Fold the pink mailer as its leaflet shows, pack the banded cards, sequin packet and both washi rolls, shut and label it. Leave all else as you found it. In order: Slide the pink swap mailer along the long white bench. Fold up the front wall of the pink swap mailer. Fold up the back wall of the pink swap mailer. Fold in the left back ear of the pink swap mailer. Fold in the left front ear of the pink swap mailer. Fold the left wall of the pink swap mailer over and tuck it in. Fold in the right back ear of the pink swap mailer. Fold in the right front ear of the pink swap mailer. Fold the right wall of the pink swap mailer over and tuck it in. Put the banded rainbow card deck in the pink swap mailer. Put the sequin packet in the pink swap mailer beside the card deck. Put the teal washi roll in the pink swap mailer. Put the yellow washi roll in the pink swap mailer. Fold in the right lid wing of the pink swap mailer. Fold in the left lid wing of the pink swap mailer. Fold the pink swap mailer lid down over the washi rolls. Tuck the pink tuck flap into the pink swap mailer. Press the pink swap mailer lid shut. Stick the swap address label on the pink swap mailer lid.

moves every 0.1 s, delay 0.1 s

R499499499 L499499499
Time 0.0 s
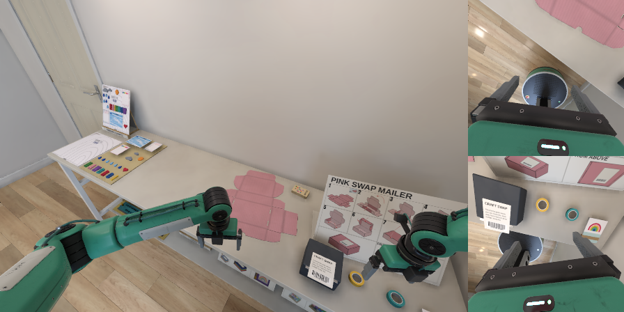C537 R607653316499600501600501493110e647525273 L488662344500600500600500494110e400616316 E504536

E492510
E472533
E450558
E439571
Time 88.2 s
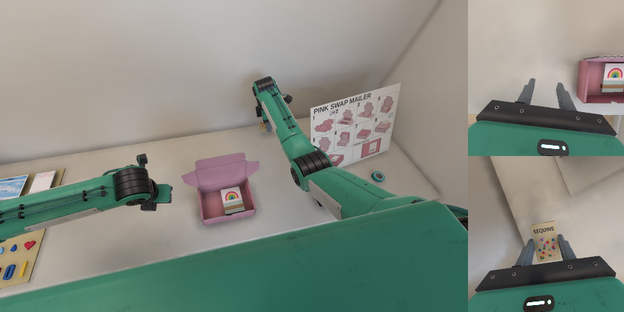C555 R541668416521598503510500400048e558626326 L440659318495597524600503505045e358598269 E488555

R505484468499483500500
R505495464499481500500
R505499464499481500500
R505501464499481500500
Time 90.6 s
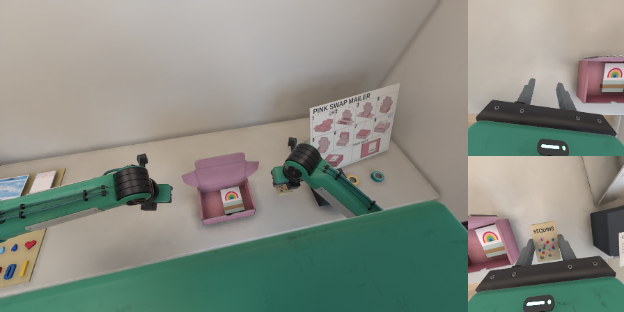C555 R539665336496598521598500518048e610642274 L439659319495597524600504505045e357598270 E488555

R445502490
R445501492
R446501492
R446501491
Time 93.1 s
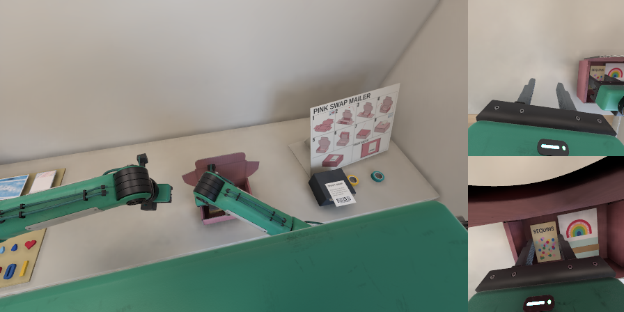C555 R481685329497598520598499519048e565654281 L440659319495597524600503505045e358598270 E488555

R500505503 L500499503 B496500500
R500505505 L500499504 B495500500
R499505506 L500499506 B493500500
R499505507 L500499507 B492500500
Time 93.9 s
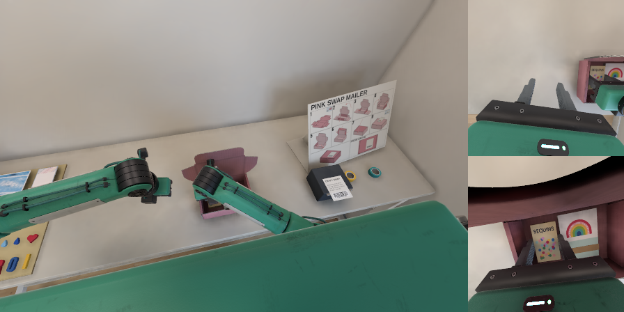C555 R480685335497598520598499519048e563653284 L438659326496597524600503505045e359597272 E488555

R498505513 L498499512 B487500500
R498505513 L498498512 B486500500
R498505514e500497509 L497499514 B485500500
R498505514 L497500514 B485500500
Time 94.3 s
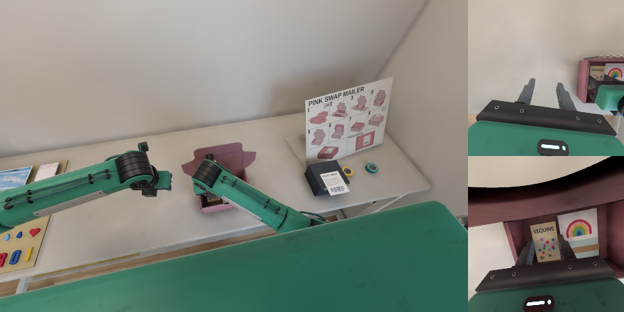C555 R479685341497598520598499520048e561651288 L437659331495597524600503505045e359597274 E488555

R498505514 L498499514 B485500500
R498505515 L498499515 B484500499
R498505516 L498499516 B483500499
R498505516 L498499516e503496508 B483500500
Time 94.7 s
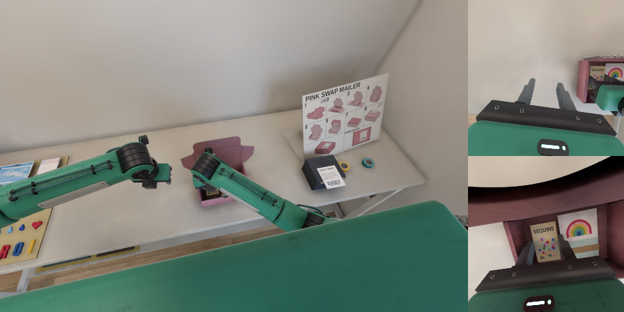C555 R477684347497598520598499520048e559650292 L436659338496597524600503505045e361597276 E488555

R498505516 L497499516 B483500500
R498505516 L497499516 B483500500
R498505516 L498499516 B483500500
R498505516 L498499516 B483500500
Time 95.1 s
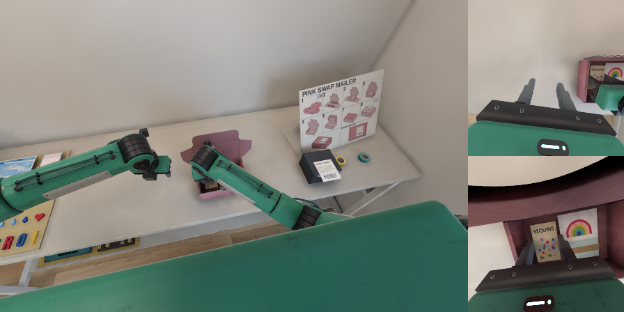C555 R476685354497598521598499520048e556648296 L434659345495597524600503505045e362595279 E488555

R498505516 L498500516 B483500500
R498505515 L497500516 B483500500
R499505515 L497499515 B484500500
R499505514 L498499514 B484500500
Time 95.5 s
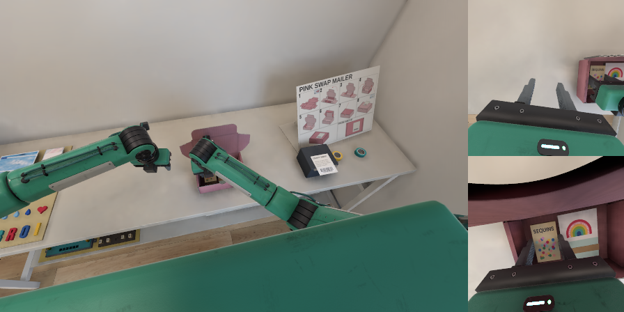C555 R474685361497598521598499520048e553646300 L432659352495597524600503505045e364595281 E488555

R499505513 L499499514 B485500499
R499505513 L499499514 B486500499
R500505512 L498499513 B487500500
R500505511 L498499512 B487500500
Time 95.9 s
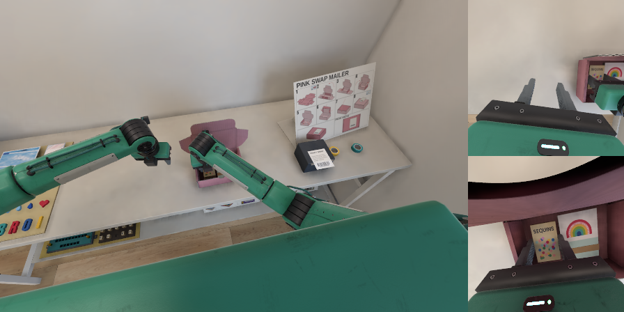C555 R473684367497598521598499520048e551644304 L431659358495597524600503505045e365595284 E488555

R500505510 L499499511 B488500500
R501505509 L499499510 B489500500
R501505508 L499499508e503496506 B490500500
R501505507 L499500508 B491500500
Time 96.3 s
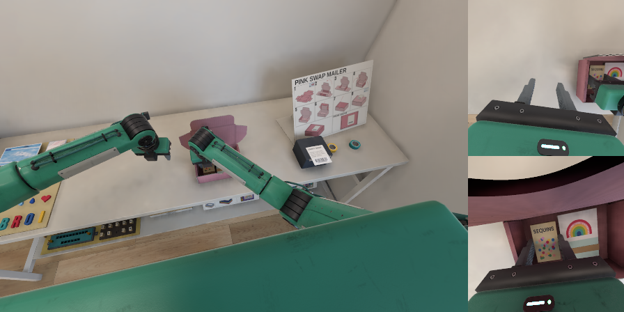C555 R472685372496598521598499520048e549642306 L430659362495597524600503505045e367594286 E488555

R501505505 L500499507 B493500500
R502505504 L500499505 B494500500
R502505503 L500499504 B495500500
R502505502 L501499503 B496500500
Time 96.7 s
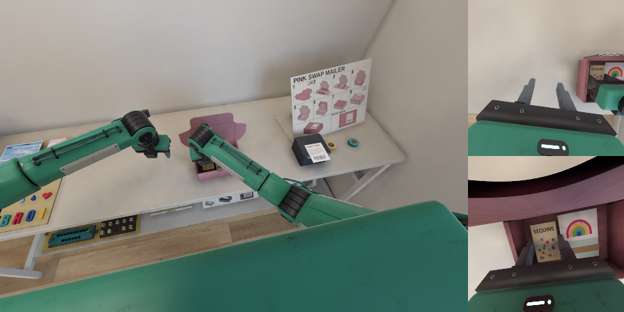C555 R471685374496598521598499520048e548641307 L430659364495597524600503505045e368594287 E488555

L501499502
R503505499 B499500500
hold
hold
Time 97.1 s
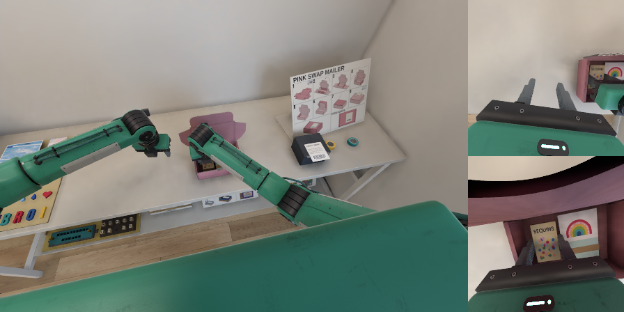C555 R471685375497598521598499520048e547640308 L430659365495597524600503505045e368594287 E488555

hold
R501499499500500500500
hold
hold
hold
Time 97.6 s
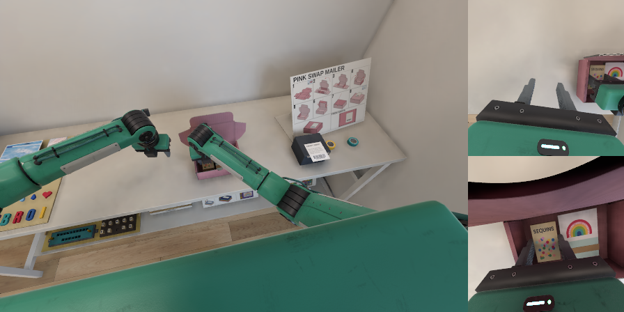C555 R471684375497598521598499520048e547640307 L430659365495597524600503505045e368594286 E488555

hold
R501499500500500500510
hold
hold
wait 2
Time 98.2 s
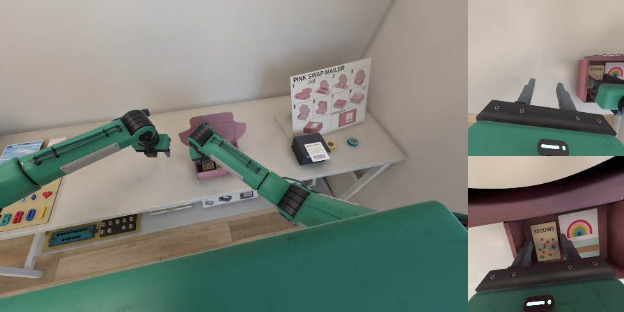C555 R471684375497598521598499520058e547640307 L430659365495597524600503505045e368594286 E488555

hold
R501498499
R501496499
R501484499
R501463499
R506456500
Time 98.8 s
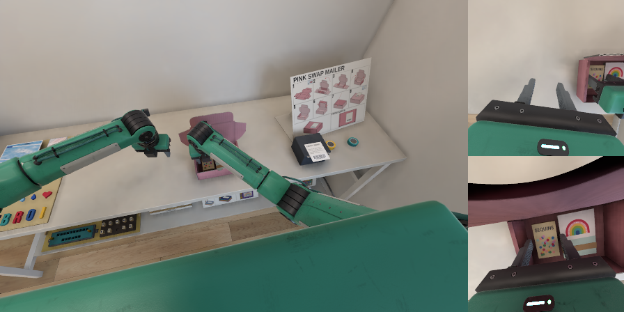C555 R471677375497598521598499520058e547639309 L430659365495597524600503505045e368594286 E488555

R515466501501500500500
R528480502502500501500
R542490503503500501500
R553495505503500501500
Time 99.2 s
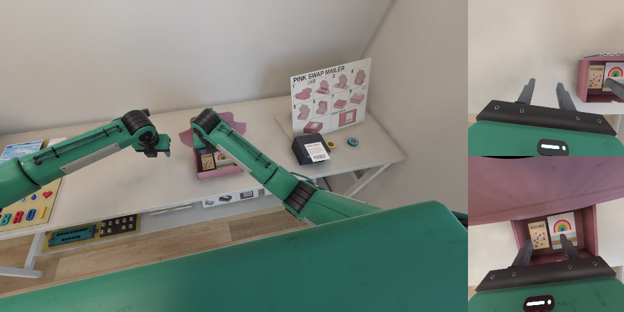C555 R482667376496597524598499520058e556640309 L430659365496597524600503505045e368594286 E488555

R556496505504500501500
R556497505504500501500e548502492
R555497505504500501500
R555496505503500501500
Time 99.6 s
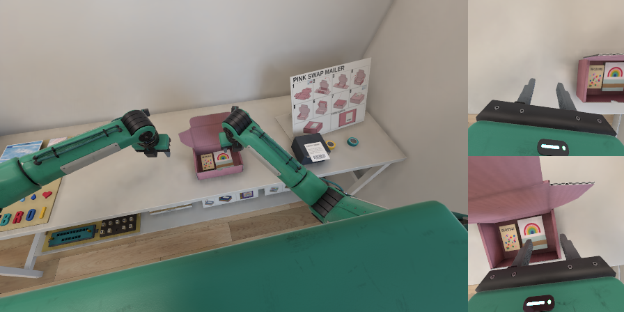C555 R505665379494595529598500520058e576642305 L429659365495597524600503505045e367594286 E488555

R555496505503500501500
R555497505503500501500
R554498505
R555498505501500500500
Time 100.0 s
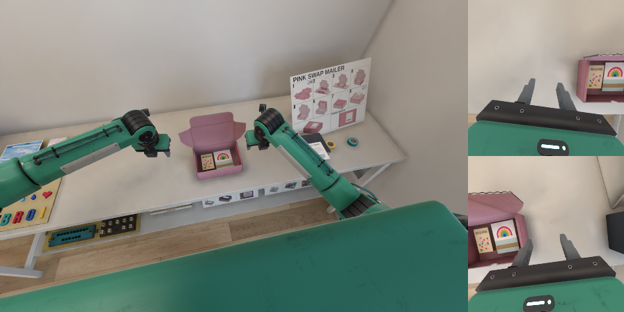C555 R529664381493594533598501520058e595640299 L429659365495597524600503505045e367594287 E488555

R554499505
R554499505
R554499506
R555499506
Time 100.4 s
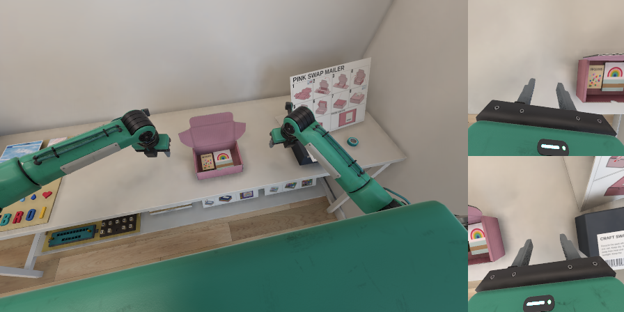C555 R552664384493594534598500521058e611635293 L429659365495597524600503505045e367594287 E488555

R555499505
R555499505
R555499505
R554498505
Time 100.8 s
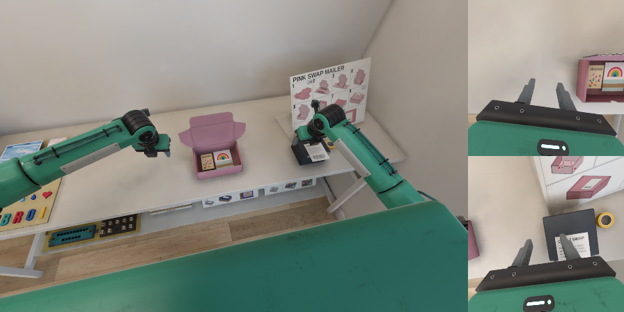C555 R576664387493594534598500521058e624627287 L429659365495597524600503505045e367594287 E488555

R554498505
R554499505
R554499506
R554499505
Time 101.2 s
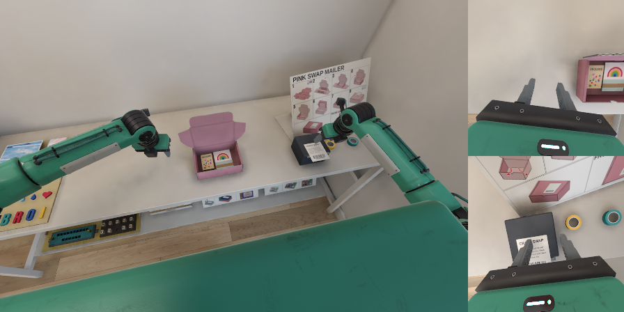C555 R599664390493594533598500521058e633620283 L429659365495597524600504505045e367594287 E488555

R554498505
R554498505
R553498505
R553499505
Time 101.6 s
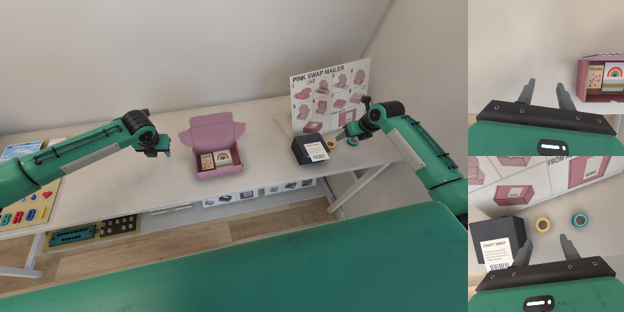C555 R622664392493594534598500521058e638613281 L429659365495597524600504505045e367594287 E488555

R554499505
R544505507
R527515509
R513520508
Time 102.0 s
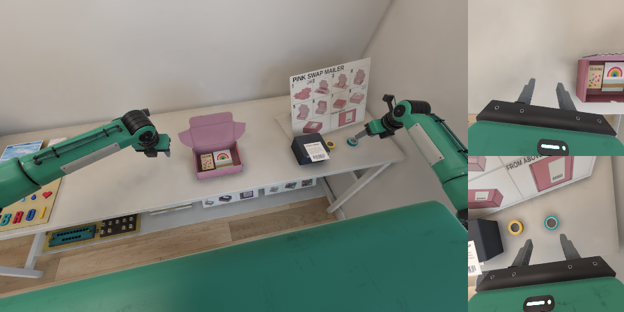C555 R641667396492594533598500521058e639611285 L429659365495597524600504505045e367594287 E488555

R505514505
R502507502
hold
hold
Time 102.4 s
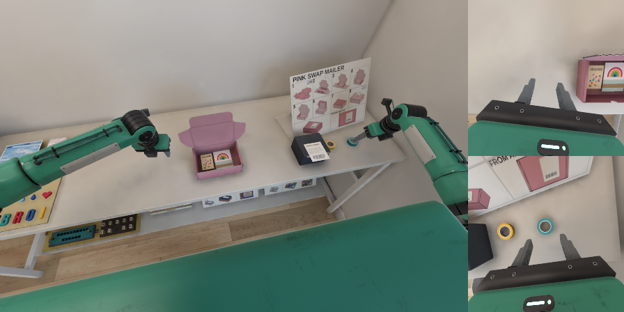C555 R643672398493594533598500521058e637613287 L429659365495597524600504505045e367594286 E488555

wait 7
R499498499
R498498499
hold
hold
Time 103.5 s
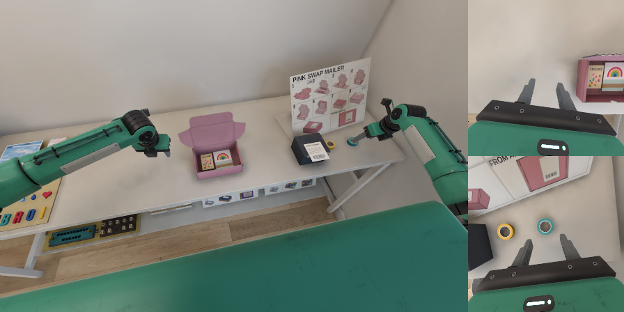C555 R642672398493594534598500521058e637613287 L429659365495597524600504505045e367594287 E488555

hold
R498515509500500500513
R496531518
R494533518
